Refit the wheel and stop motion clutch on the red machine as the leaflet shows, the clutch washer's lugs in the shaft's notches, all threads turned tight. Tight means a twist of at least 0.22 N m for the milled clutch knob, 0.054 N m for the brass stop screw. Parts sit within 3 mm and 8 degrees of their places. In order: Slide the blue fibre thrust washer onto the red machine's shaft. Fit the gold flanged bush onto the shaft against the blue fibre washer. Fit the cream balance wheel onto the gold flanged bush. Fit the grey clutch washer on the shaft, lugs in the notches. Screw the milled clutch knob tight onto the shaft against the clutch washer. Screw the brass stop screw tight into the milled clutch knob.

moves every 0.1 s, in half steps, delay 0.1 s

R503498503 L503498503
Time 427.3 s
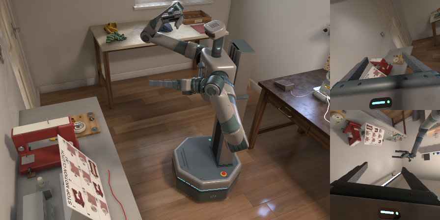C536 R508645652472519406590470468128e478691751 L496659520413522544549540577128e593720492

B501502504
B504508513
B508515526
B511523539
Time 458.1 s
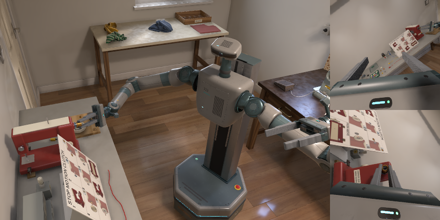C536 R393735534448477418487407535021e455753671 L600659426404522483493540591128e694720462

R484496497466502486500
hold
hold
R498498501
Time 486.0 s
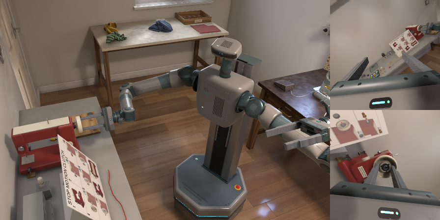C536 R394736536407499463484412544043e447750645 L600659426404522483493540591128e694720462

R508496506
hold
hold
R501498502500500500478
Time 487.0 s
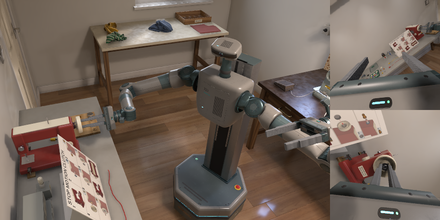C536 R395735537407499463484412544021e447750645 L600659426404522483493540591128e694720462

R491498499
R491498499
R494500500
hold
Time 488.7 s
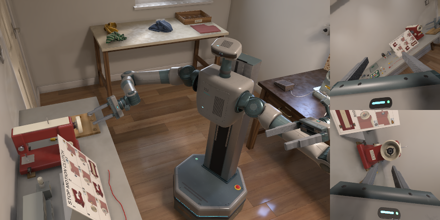C536 R403741556414529457459411522051e448738665 L600659426404522483493540591128e694720462

R473528580532484462500
R473526580532484462500
R474526582532484462500
R476526581532484462500
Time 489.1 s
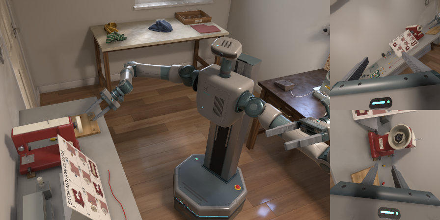C536 R398746568426553458441419503051e451727679 L600659426404522483493540591128e694720462

R476526581532484462500
R477526581532484462500
R478524583532484462500
R478524583532484462500
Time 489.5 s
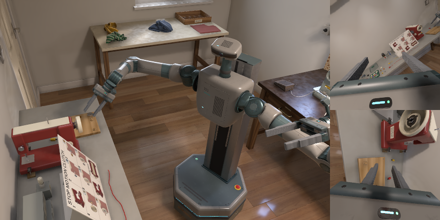C536 R394750581443573463426434484051e453721685 L600659426404522483493540591128e694720462

R478522583532484462500
R478522583532484462500
R479520584532484462500
R477520585532484462500
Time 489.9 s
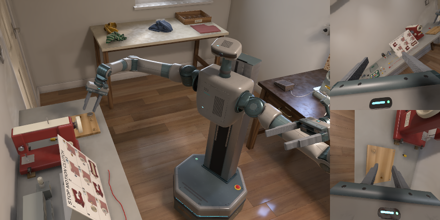C536 R390754594463589473417455468051e453719685 L600659426404522483493540591128e694720462

R477520585533484464500
R479520584533484464500
R479522584533484464500
R483534577529486467500
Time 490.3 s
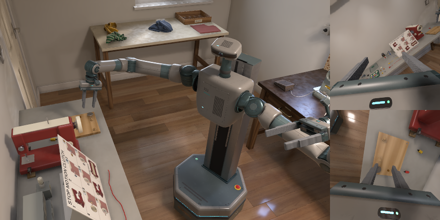C536 R387758607484598487413480454051e450719679 L600659426404522483493540591128e694720462

R485548566525490473500
R491554545518494484500
R495552525510496493500
R498536513
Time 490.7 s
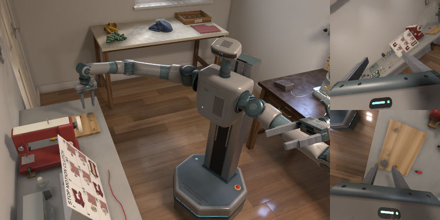C536 R384765617499600499415498448051e447719672 L600659426404522483493540591128e694720462

hold
R501506502
hold
hold
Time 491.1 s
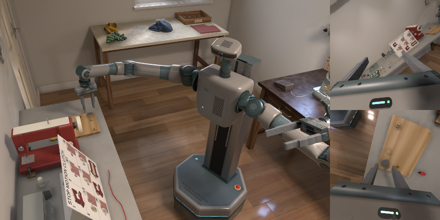C536 R384769618499600500415500447051e447721672 L600659426404522483493540591128e694720462

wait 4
R502498499
hold
hold
R503516501
R503534501e501504504
R501550504
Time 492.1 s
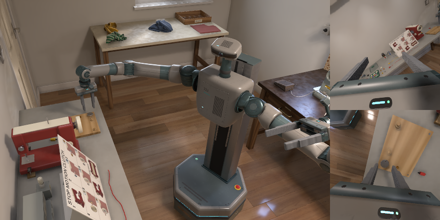C536 R384769617499600500415499447051e447721672 L600659426404522483493540591128e694720462

R501552504
R501550504
R501544502
R501530502
